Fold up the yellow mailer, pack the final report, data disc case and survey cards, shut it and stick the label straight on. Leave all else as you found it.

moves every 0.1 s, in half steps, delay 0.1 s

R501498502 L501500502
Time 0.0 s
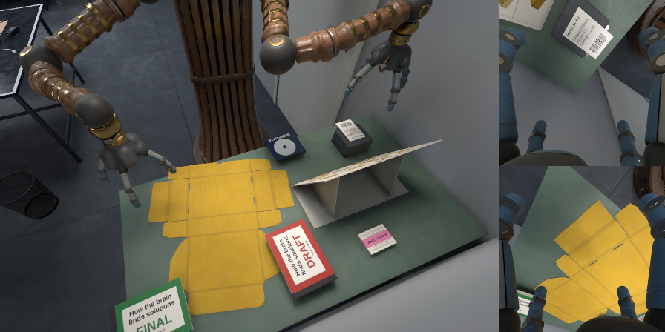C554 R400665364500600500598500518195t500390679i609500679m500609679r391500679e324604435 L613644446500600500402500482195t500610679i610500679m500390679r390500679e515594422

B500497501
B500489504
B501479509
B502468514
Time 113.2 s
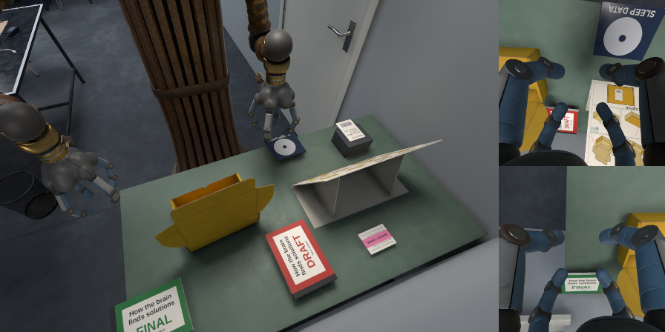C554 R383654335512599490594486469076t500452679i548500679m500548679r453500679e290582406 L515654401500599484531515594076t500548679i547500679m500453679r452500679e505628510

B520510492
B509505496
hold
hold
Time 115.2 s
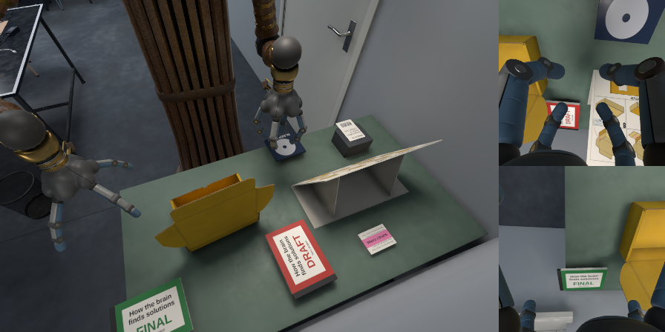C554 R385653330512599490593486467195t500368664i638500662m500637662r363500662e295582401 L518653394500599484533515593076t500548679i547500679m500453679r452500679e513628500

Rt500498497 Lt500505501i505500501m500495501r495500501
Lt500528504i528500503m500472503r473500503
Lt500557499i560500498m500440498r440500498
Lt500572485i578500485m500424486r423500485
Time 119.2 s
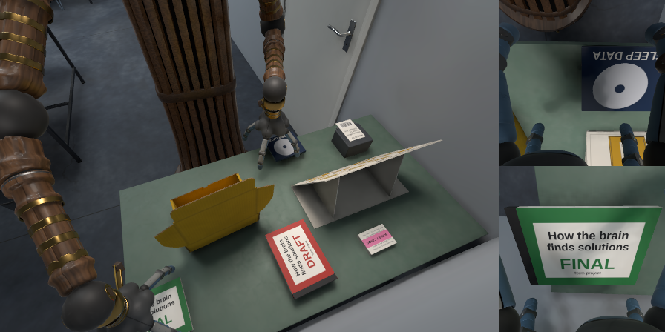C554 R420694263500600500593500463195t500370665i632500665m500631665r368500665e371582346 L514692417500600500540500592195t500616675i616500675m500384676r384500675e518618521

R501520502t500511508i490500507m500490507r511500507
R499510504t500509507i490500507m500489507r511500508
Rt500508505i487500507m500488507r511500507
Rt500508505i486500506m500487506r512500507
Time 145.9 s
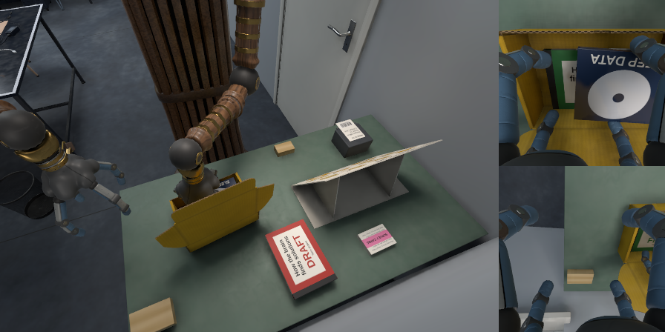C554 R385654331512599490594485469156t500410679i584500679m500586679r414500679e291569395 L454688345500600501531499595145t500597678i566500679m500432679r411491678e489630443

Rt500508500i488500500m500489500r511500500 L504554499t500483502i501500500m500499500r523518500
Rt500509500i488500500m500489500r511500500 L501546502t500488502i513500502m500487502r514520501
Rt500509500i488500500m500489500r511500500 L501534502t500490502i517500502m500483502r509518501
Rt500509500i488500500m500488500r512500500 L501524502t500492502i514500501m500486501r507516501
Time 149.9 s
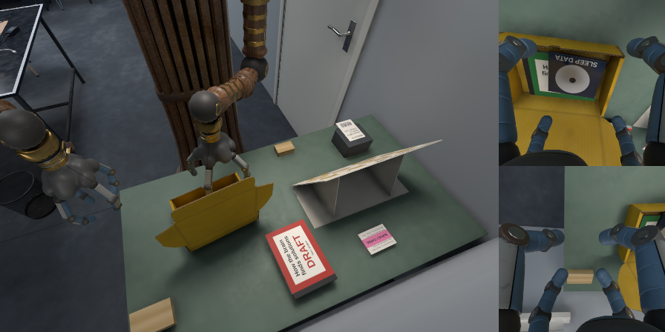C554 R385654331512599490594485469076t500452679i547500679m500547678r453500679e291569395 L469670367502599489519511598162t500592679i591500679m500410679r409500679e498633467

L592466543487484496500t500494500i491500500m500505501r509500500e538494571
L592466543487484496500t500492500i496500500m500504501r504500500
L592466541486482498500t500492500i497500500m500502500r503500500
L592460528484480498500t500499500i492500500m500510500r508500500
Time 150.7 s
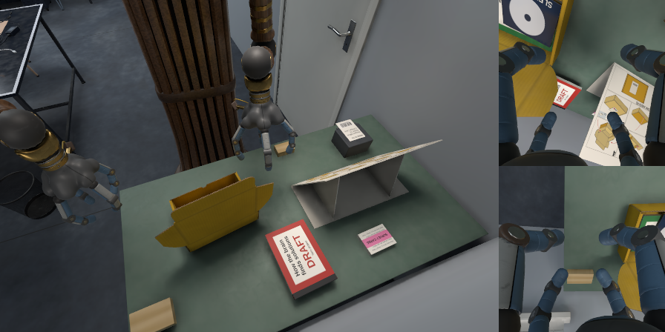C554 R385653331512599490594485469076t500452679i547500679m500547678r453500679e291569395 L508652376510594467489534593142t500583679i580500679m500421679r420500679e508630494

L557440439479470507500
L550438433479470509500
L546440432477470508500
L550444433479470507500
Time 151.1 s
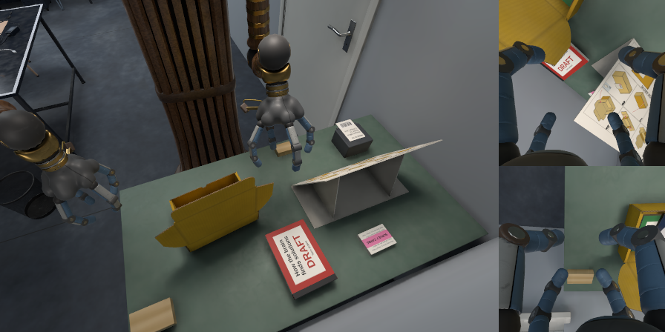C554 R385654331512599490594485469076t500452679i547500679m500547678r453500679e291569395 L520639362514588455467547582141t500581679i580500679m500420679r420500679e504632483

L557448433481470507500
L566454436485472508500
L574462438491474510500
L581474442495476511500
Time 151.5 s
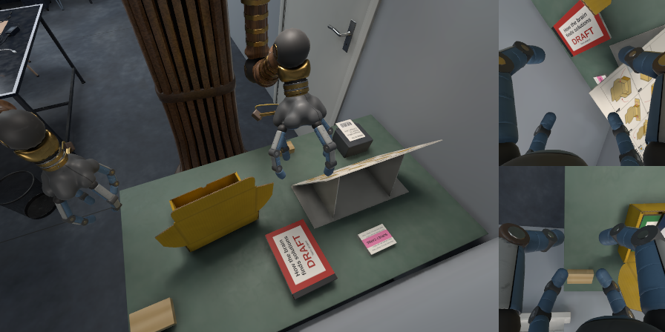C554 R385654331512599490594485469076t500452679i547500679m500547678r453500679e291569395 L533628347518584449447552567141t500580679i580500679m500420679r420500679e502633466

L586484446499476512500
L591490449503478511500
L593494452505480512500
L594496454504480514500
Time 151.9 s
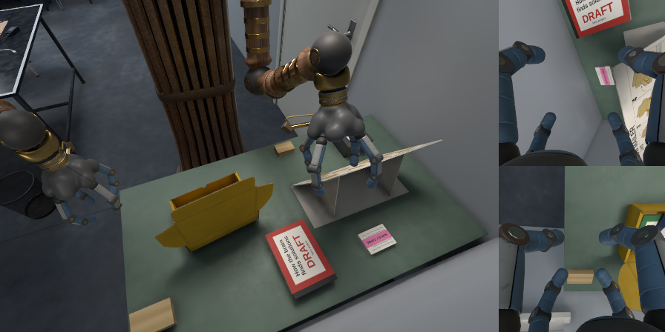C554 R385654331512599490594485469076t500452679i547500679m500547678r453500679e291569395 L552625335519586453432546557141t500580679i580500679m500420679r420500679e503630443

L594496454504478514500e517464397
L594498454507478512500
L592500454507480512500
L594514456509482513500
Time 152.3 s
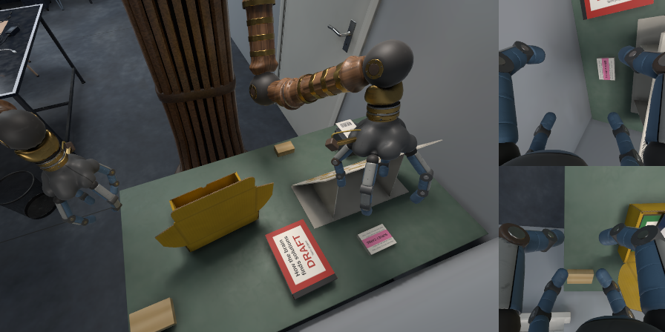C554 R385654331512599490594485469076t500452679i547500679m500547678r453500679e291569395 L572625324516590460419535547141t500580679i580500679m500420679r420500679e507623421

L588532463511482512500
L576558476516486511500
L560578488518490509500
L540594499519494507500
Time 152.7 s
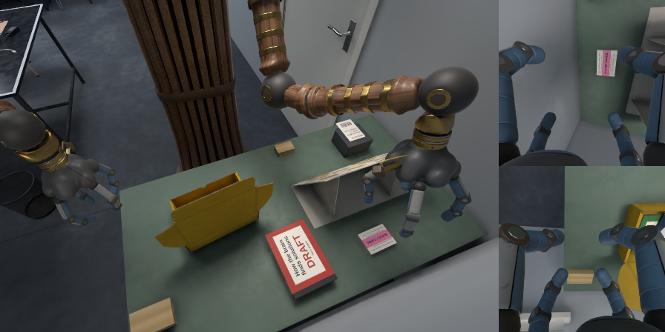C554 R385654331512599490594485469076t500452679i547500679m500547678r453500679e290569395 L590634316510595471411522540141t500580679i580500679m500420679r420500679e516612405

L527600506517498505500
L520604512519500505500
L520604512519500505500
L520606512517500505500
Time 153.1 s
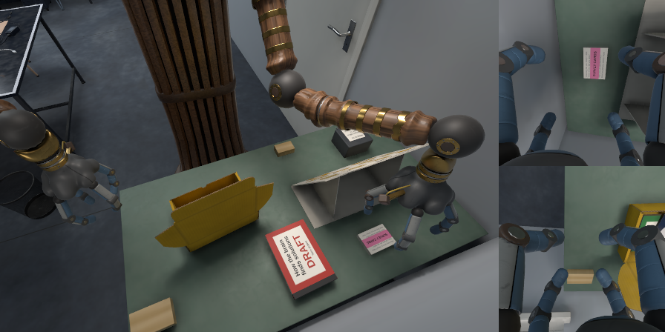C554 R385654331512599490594485469076t500452679i547500679m500547678r453500679e290569395 L596656318505599486409510541141t500580679i580500679m500420679r420500679e521609402

L518606511517500507500
L514604510513500506500
L510602509510502503500
L504594507506502500500
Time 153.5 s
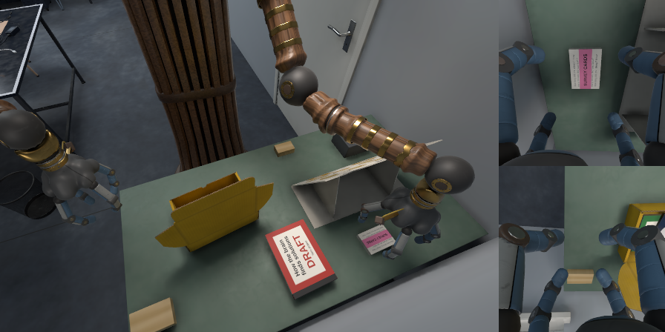C554 R385654331512599490594485469076t500452679i547500679m500547678r453500679e290569395 L600679319500600498409501541141t500580679i580500679m500420679r420500679e529604399

L501580504
L499562504
L499546504498500499500
L499526504
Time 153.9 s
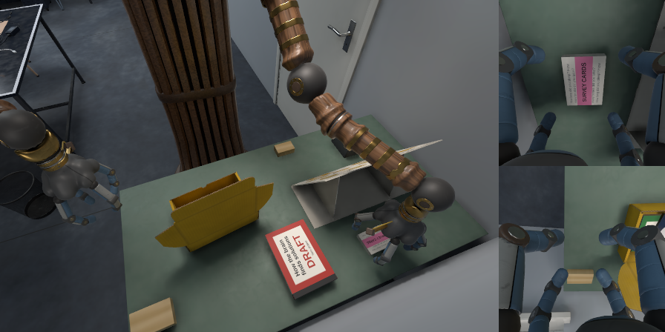C554 R385654331512599490594485469076t500452679i547500679m500547678r453500679e290569395 L600695320500600500409500542141t500580679i580500679m500420679r420500679e534601397

hold
hold
hold
hold
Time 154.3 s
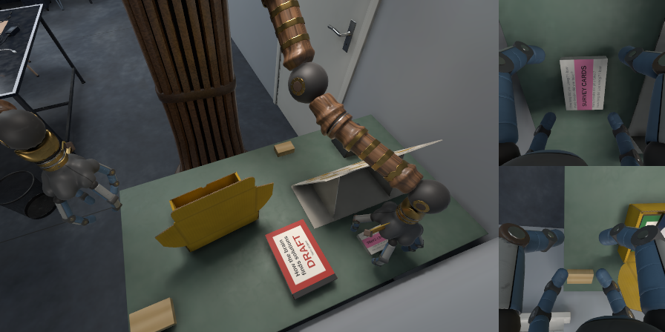C554 R385654331512599490594485469076t500452679i547500679m500547678r453500679e290569395 L600697320500600500409500542141t500580679i580500679m500420679r420500679e534601397

hold
L506518508500498500500t500495500i495500500m500505500r505500500
L513534512500496500500t500489500i490500500m500511500r510500500
L510532509500496500500t500489500i489500500m500512500r511500500
L503520503t500492500i488500500m500512500r511500500
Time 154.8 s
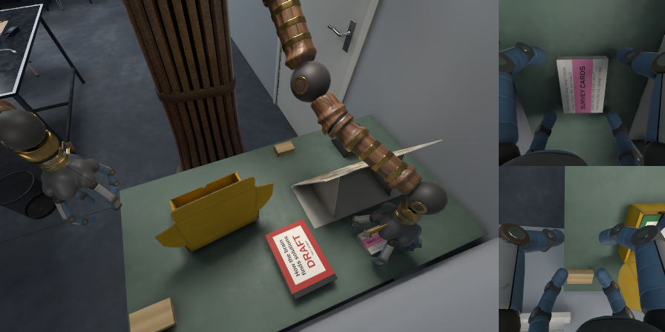C554 R385654331512599490594485469076t500452679i547500679m500547678r453500679e290569395 L601701321500600500408500540132t500576679i576500679m500424679r424500679e537599397

Lt500491500i488500500m500512500r512500500
L499500504t500489500i488500500m500512500r512500500
Lt500488500i488500500m500512500r512500500
Lt500498499i496501499m500504499r504500499
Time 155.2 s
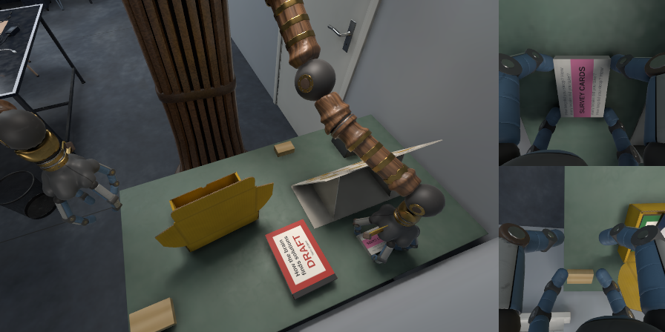C554 R385654331512599490594485469076t500452679i547500679m500547678r453500679e290569395 L602704321500600500408500540108t500564679i564499679m500437679r435500679e539598397

Lt500493498i487501497m499513497r513499497
Lt500487496i478502494m498522494r521499494
Lt500484496i476502494m498523494r524498494
Lr522498495
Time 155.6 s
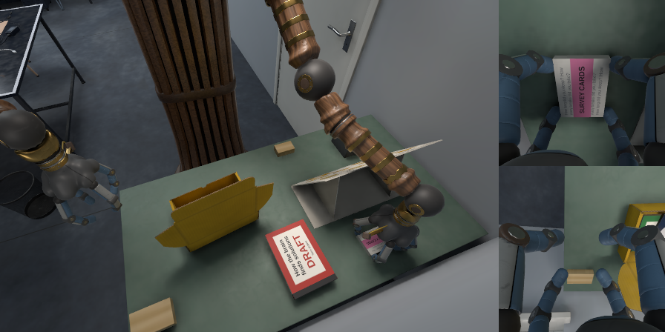C554 R385654331512599490594485469076t500452679i547500679m500547678r453500679e290569395 L602704321500600500408500540103t500562679i561498678m502439678r438501679e538598397

Li478503495m497521495r521496496
L501492502i478504495
L501470502i478505495m496521495r520495496
L499440502
L497414503
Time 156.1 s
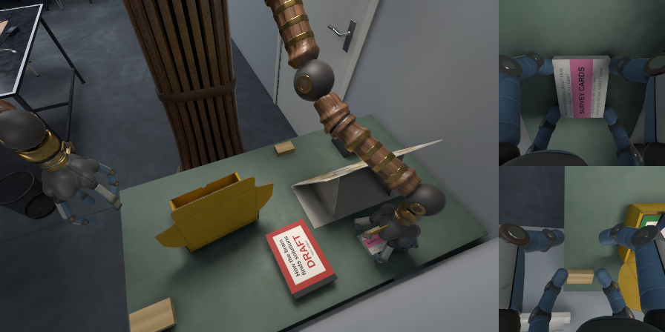C554 R385654331512599491594485469076t500452679i547500679m500547678r453500679e290569395 L602702321500600500408500540101t500561678i561498678m502440678r439502678e537599397

L498396501498500499500
L496390501496500499500i478507495m495521495r520494495
L490388499492500498500e471508498
L487388496488500497500e466512501
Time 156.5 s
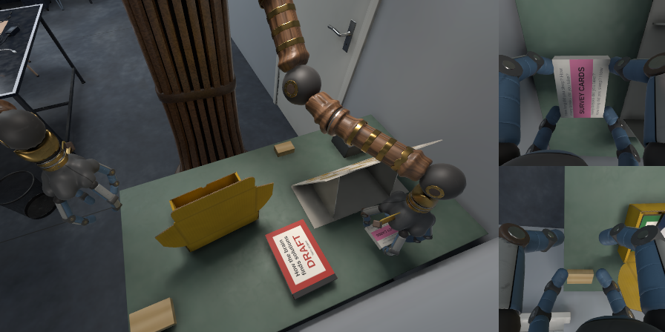C554 R385654331512599491594485469076t500452679i547500679m500547678r453500679e290569395 L601681321501600498408502540101t500561678i561498678m502440678r439502678e530605400

L483388495483500495500i478507495m494521495r520493495
L481390495481500495500
L479388494481500493500
L479390494481500493500i478508495r520492495
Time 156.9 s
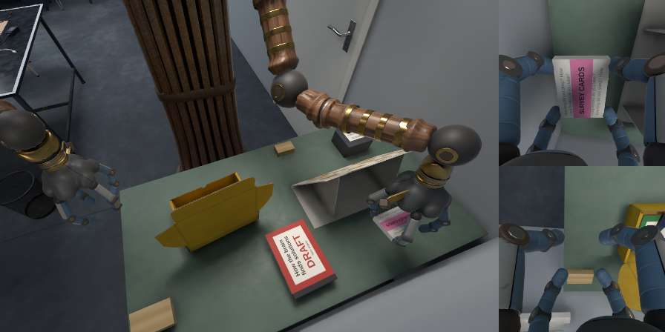C554 R385654331512599491594485469076t500452679i547500679m500547678r453500679e290569395 L598657319506599485409511539101t500561678i561498678m502440678r439502678e522609402

R501498502 L479392494479500494500
L466398501479502492500
L451408511480506490500
L428436527485514487500i478509495m493521495r520491495
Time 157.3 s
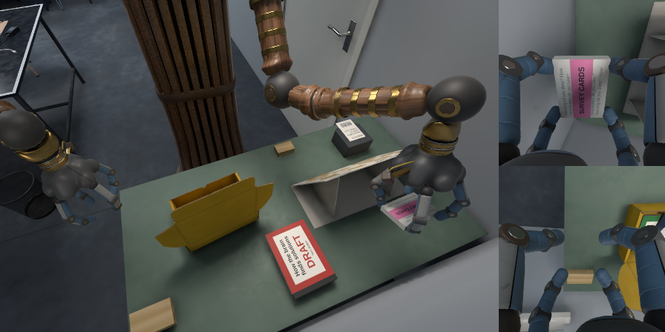C554 R385654331512599491594485469076t500452679i547500679m500547678r453500679e290569395 L592634317512595470410523537101t500561678i561498678m502440678r439501678e517612405

L409468543489520487500
L400490551491522487500
L402500553494522486500
L402504553494522486500i478510495m492522495r520490495
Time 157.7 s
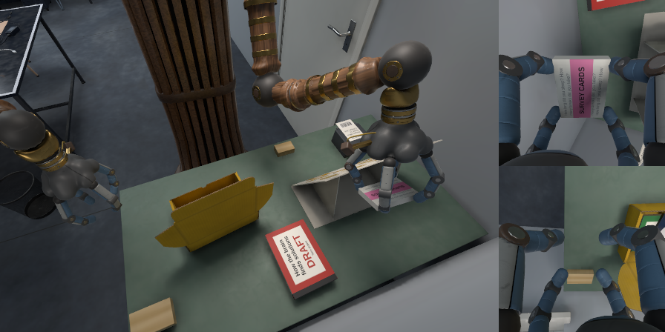C554 R385654331512599491594485469076t500452679i547500679m500547678r453500679e290569395 L574624325517590459418536545101t500561678i561498678m502440678r439501678e508622419

L400504553493522488500
L399504554495522488500
L401506555496522486500
L401508555496522486500i478511495m491521495r520489495
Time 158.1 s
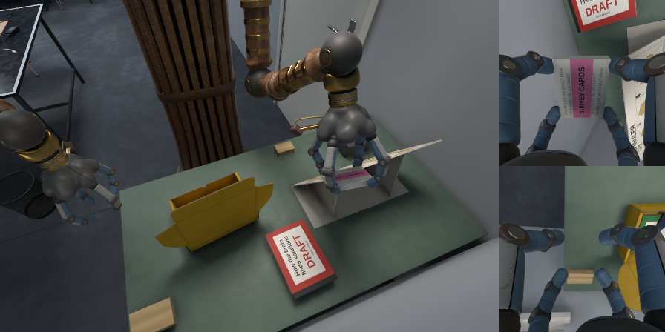C554 R385653331512599491594485469076t500452679i547500679m500547678r453500679e291569395 L552625336520585452431547555101t500561678i561498678m502440678r439501678e502630442

L404514558498524487500
L415526565505528489500
L426540570511530491500
L439554574517532492500i478512495m490522495
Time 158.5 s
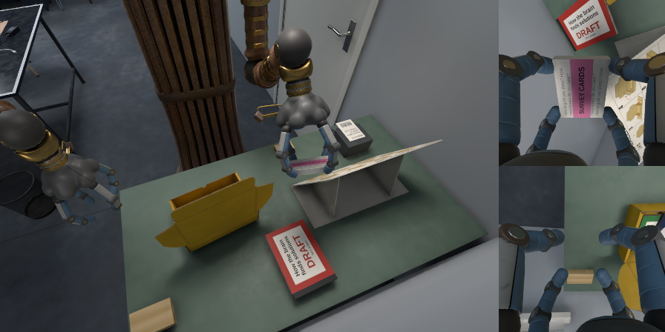C554 R385653331512599491594485469076t500452679i547500679m500547678r453500679e291569395 L531628348520583448447554566102t500561678i561498678m502440678r439501678e502633466

L448562579521532491500
L453566578523532492500
L451564577525532493500m489521495r520488495e522486569
L451564576525532493500e527486560
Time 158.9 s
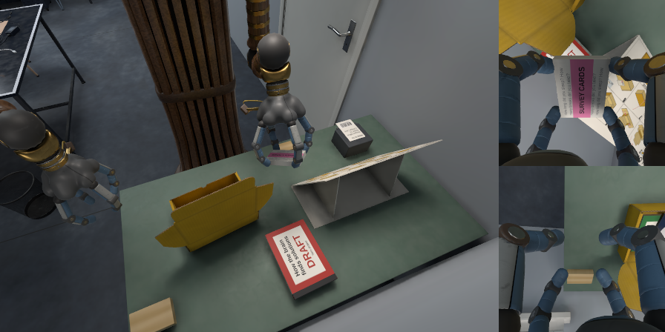C554 R385653331512599491594485469076t500452679i547500679m500547678r453500679e291569395 L519641364515588456469547583102t500561678i561499678m502440678r439501678e504632485

L449564571524532494500
L437566546524532496500
L429560521523530498500
L452536507515518498500i478513494m488521494r520487495
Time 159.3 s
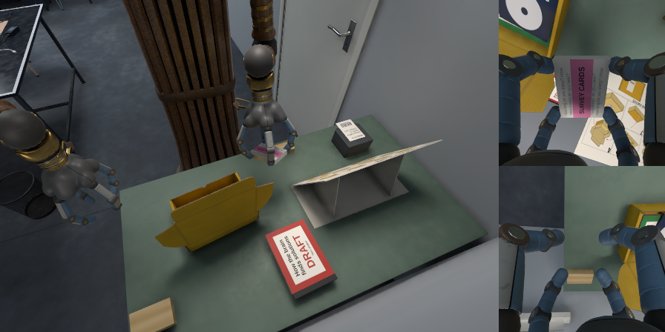C554 R385653331512599490594485469076t500452679i547500679m500547678r453500679e291569395 L506655379510594469493532594102t500561678i561499678m502440678r439501678e509629496

hold
L501500502
hold
hold
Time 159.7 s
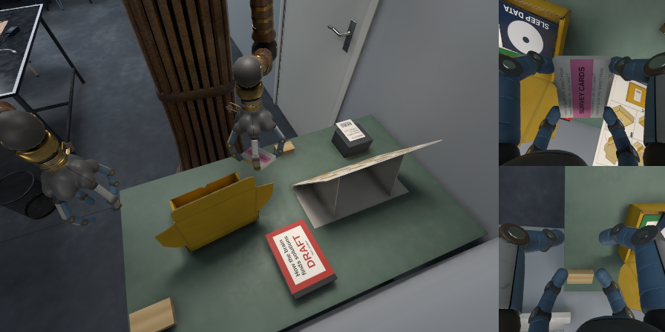C554 R385654331512599491594485469076t500452679i547500679m500547678r453500679e291569395 L500660379509596475501526597102t500561678i561499678m502440678r439501678e509630493

Lm487522494
L480510490504504501500
L444530470512514503500
L419540454516520502500
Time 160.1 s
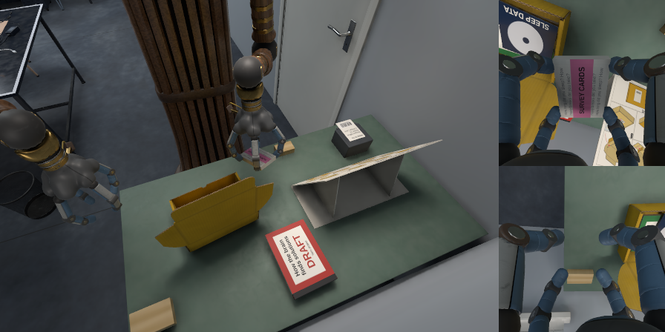C554 R385653331512599490594485469076t500452679i547500679m500547678r453500679e291569395 L498661379509597476502524597102t500561678i561499678m502440678r439501678e509630492

L412544450516520502500
L412544450515520504500
L414542451517520505500
L419538454515518504500
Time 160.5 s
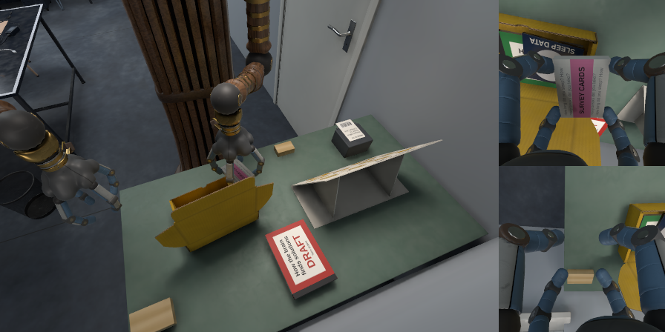C554 R385654331512599491594485469076t500452679i547500679m500547678r453500679e291569395 L479671368504599487516512598102t500561678i561499678m502440678r439501678e502633474

L429534459513516504500
L441528467510514503500
L455522475508512502500
L473514486
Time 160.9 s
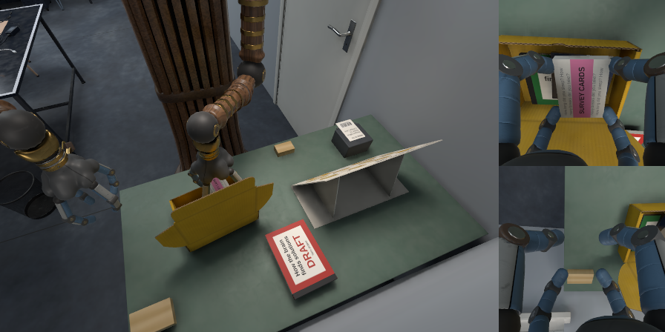C554 R385654331512599490594485469076t500452679i547500679m500547678r453500679e291569395 L463679359501600498528502596102t500561678i561499678m502440678r439501678e495633457

L491504495501502502500
L499498502
hold
hold
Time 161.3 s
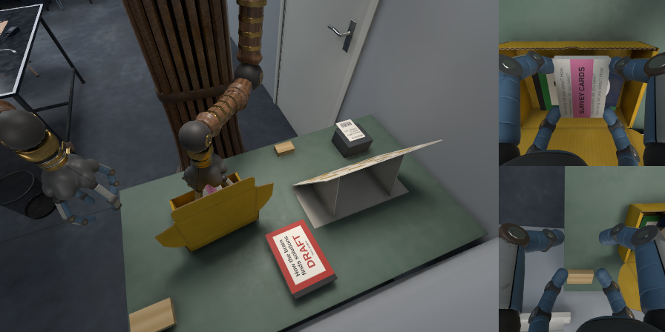C554 R385654331512599490594485469076t500452679i547500679m500547678r453500679e291569395 L459681357500600501531499595102t500561678i561499678m502440678r439501678e493632453

L510502488
L516508473
L520518466
L519530468
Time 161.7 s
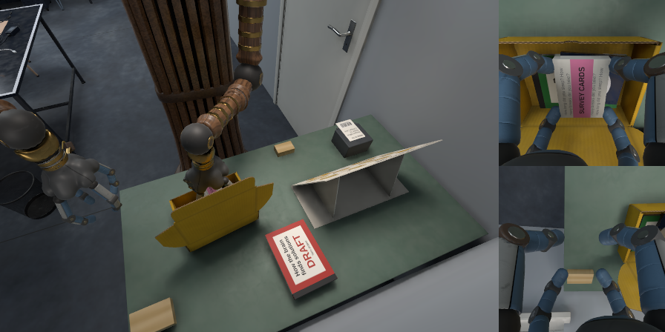C554 R385653331512599490594485469076t500452679i547500679m500547678r453500679e291569395 L461682354500600500531500595102t500561678i561499678m502440678r439501678e492632451

L512542480
L505550495
L503548503
L503538503
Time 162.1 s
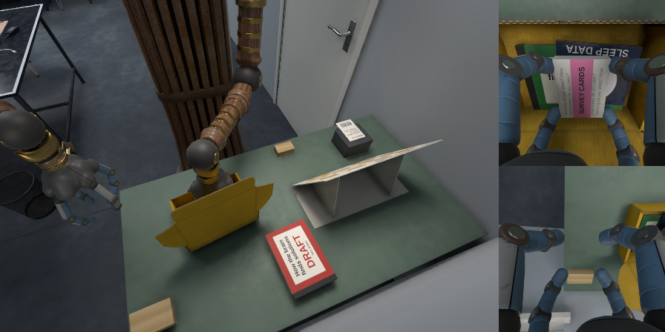C554 R385654331512599491594485469076t500452679i547500679m500547678r453500679e291569395 L463691349500600501531499595102t500561678i561499678m502440678r439501678e492631448

L501524502
L501514502
L501506502
hold
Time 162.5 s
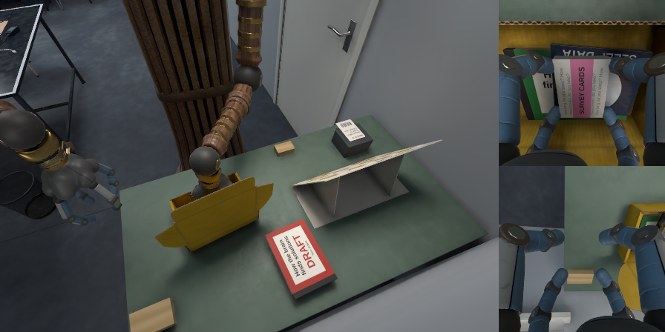C554 R385654331512599490594485469076t500452679i547500679m500547678r453500679e291569395 L464698349500600501531499595102t500561678i561499678m502440678r439501678e492632449

hold
Lt500493499i489504498m496511498r510496498
L501498502t500501500i500500501m500501500r501500500
Li501500500m500499500r499500500
Lt500501500i502501500m500498500r498499500
L499498502t500502500i502501500m499498500r498498500
Lt500503500i502501500m499497500r497498500
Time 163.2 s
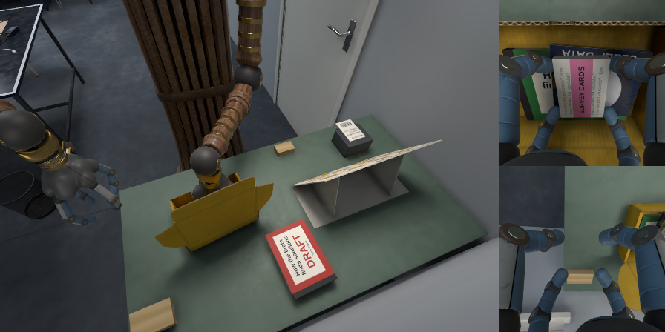C554 R385654331512599490594485469076t500452679i547500679m500547678r453500679e291569395 L464698349500600500531500595105t500563679i563497679m503438678r438502678e492632449

Lt500508500i508502500m498491500r492498500
Li508502500m497490500r491498500
Lt500504500i506502500m498493500r494499500
L502494501i502501500m499498500r498500500
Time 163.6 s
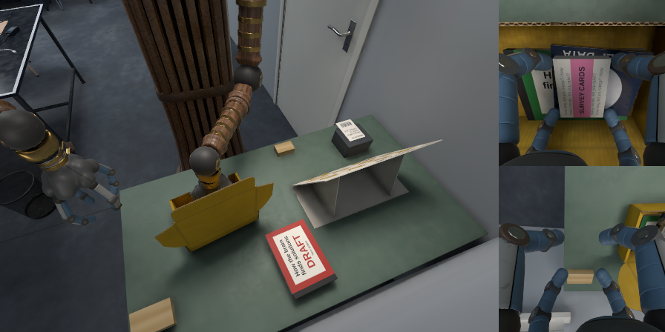C554 R385654331512599490594485469076t500452679i547500679m500547678r453500679e291569395 L463698349500600500531500595119t500570679i569499679m501431678r431500678e492632449

L502482501
L501468502498500499500
L502454507
L504442514496500499500
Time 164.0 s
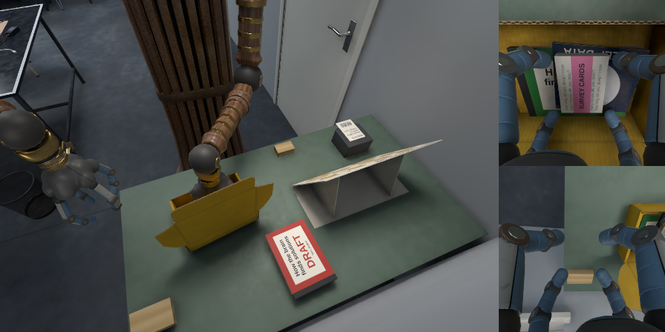C554 R385654331512599491594485469076t500452679i547500679m500547678r453500679e291569395 L464694349500600500531500595122t500571679i571500679m500429678r429500678e492632449

L508434529489500495500
L512434547484500491500
L515438558482500491500
L515444558480500490500
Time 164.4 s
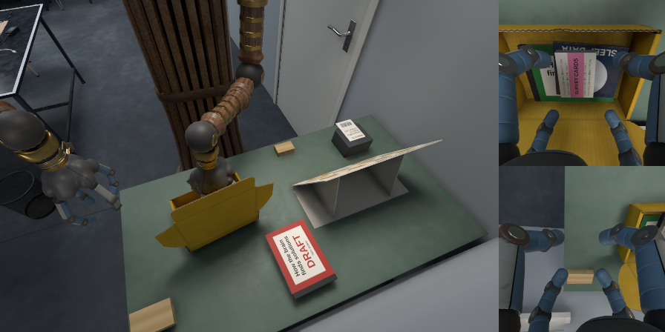C554 R385654331512599491594485469076t500452679i547500679m500547678r453500679e291569395 L465681354504600492531506595122t500571679i571500679m500429678r429500678e495633457

L512452551482500489500
L509462540488500492500
L504480522493500496500
hold
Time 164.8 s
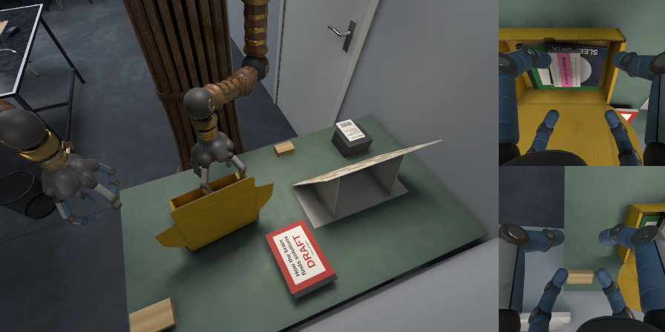C554 R385653331512599490594485469076t500452679i547500679m500547678r453500679e291569395 L468670364510597479532517593122t500571679i571500679m500429678r429500678e500633470

L501500502
hold
hold
hold
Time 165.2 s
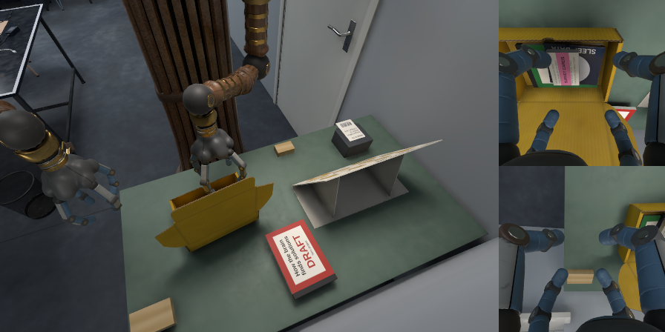C554 R385654331512599490594485469076t500452679i547500679m500547678r453500679e291569395 L468669365511597478532517593122t500571679i571500679m500429678r429500678e500633471

hold
L503500503
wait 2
L501498502
hold
B499497502
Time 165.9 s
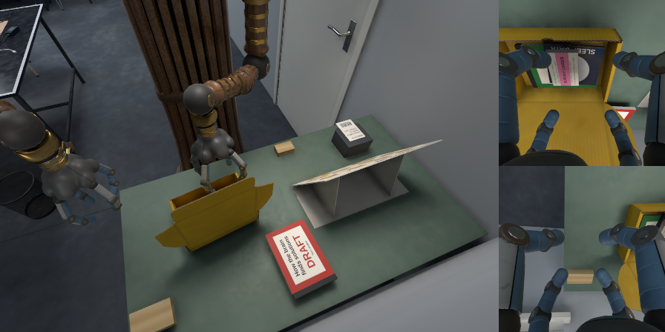C554 R385654331512599490594485469076t500452679i547500679m500547678r453500679e291569395 L468669365511597478532517593122t500571679i571500679m500429678r429500678e500633471

B494489508
B488478517
B483467525
B478458531
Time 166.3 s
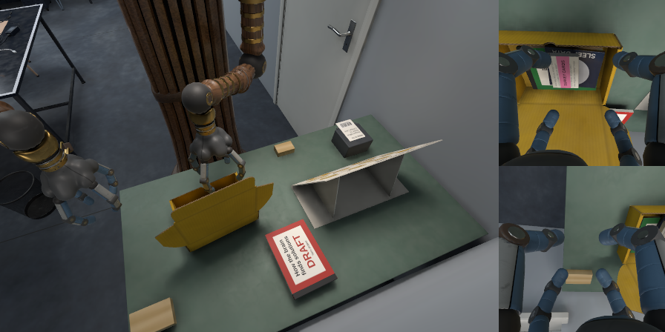C554 R384653331512599491595486472076t500452679i547500679m500547678r453500679e288569393 L466670368511597479528517594122t500571679i571500679m500429678r429500678e495633474

B475452535
B474448537
B474448538
B476452536
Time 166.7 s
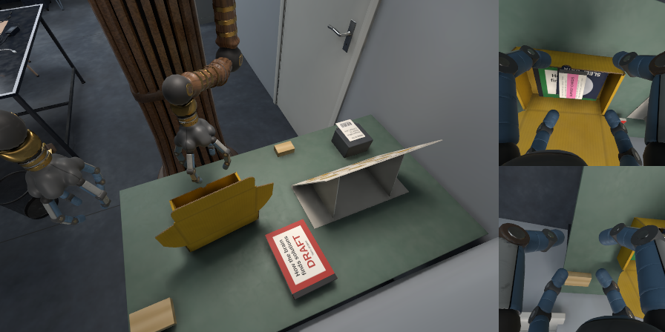C554 R375653332514599492597485482076t500452679i547500679m500547678r453500679e274569383 L452669377514597480518517597122t500571679i571500679m500429678r429500678e473633485

B479458532
B483466526
B487475519
B493487510
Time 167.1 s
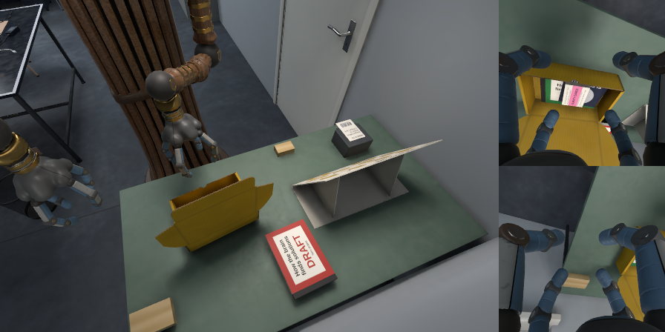C554 R369654331514599494599485491076t500452679i547500679m500547678r453500679e264569371 L442669383516597482509517598122t500571679i571500679m500429678r429500678e451633493

hold
hold
R527496502494496499500 L526492494495510497500t500497500i497500500m500503500r503500500 B500500500
R547494499487490495500 L546482485491522492500t500491500i492500500m500509500r509500500
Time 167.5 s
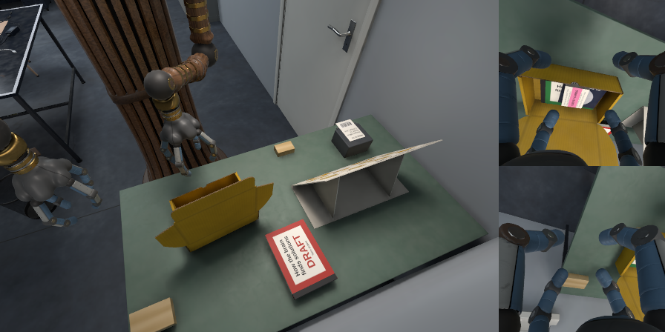C554 R370653331514599493599485493076t500452679i547500679m500547678r453500679e262569369 L442669384516597481509518598122t500571679i571500679m500429678r429500678e447633495

R565494498482486492500 L561474478490530490500t500488500i488500500m500512500r512500500
R578494497478484490500 L576470472486536488500t500488500i488500500m500512500r512500500
R590494496476484489500 L588468468485538487500t500488500i488500500m500512500r512500500
R594492497476484489500 L592468468483538486500t500488500i488500500m500511500r511500500
